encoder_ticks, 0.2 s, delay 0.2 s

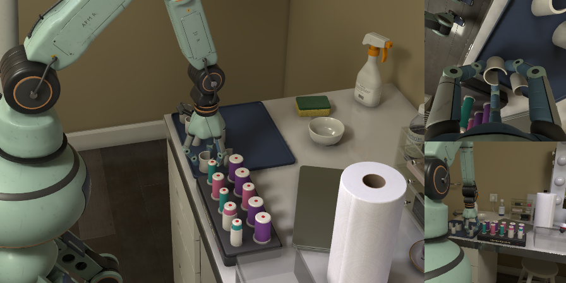R joints -7 33 123 -4 16 5, 374 50 37, 0 0 -100, 99 10 0, 38, tips 0 -26 147, 24 13 147, -23 14 147. Torso joints 271. Base. Camera 88 -1325 1101, 17 79 -58, 98 -22 0
1969,2429,3448,2006,2226,2101,38,0,-26,147,24,13,147,-23,14,147,271,0,0,2048

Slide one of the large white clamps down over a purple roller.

1969,2421,3450,2008,2232,2099,20,0,-17,144,13,7,142,-12,6,142,271,0,0,2048
